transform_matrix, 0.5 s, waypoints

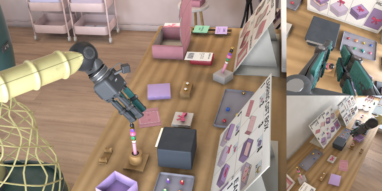R 773 -318 205, 60 -3 -80, -5 -100 0, 22. Camera 1055 -1343 945, -20 82 -54, 98 19 -8
matrix: 0.796 -0.055 0.603 0.773 -0.042 -0.998 -0.035 -0.318 0.604 0.002 -0.797 0.205; gripper: 0.022

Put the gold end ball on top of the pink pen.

matrix: 0.789 0.154 0.594 0.844 0.125 -0.988 0.091 -0.229 0.601 0.003 -0.799 0.204; gripper: 0.023
